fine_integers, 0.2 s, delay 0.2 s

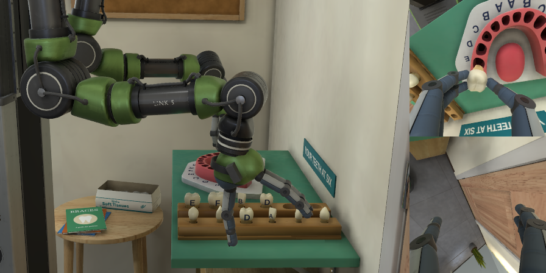R 488 -264 169, 50 -5 -87, 86 -9 50, 126, tips 0 -75 146, 12 74 147, -12 74 147. L 366 361 129, 11 -9 -99, 35 93 -5, 28, tips 0 23 145, 12 -22 147, -12 -22 146. Base. Camera 473 -1195 581, -10 96 -27, 99 11 2
48802,-26378,16903,20094,18193,4867,12610,0,-7485,14559,1152,7367,14672,-1151,7367,14672,36571,36104,12937,5377,29703,-1124,2808,0,2286,14484,1152,-2245,14676,-1151,-2219,14643,0,0,0

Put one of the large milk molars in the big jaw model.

48814,-26381,16894,20096,18193,4871,12610,0,-7483,14560,1151,7360,14675,-1152,7360,14675,36410,36040,8425,5186,29793,-1141,1344,0,1217,14204,1151,-1263,14366,-1151,-1484,14383,12,-15,-2
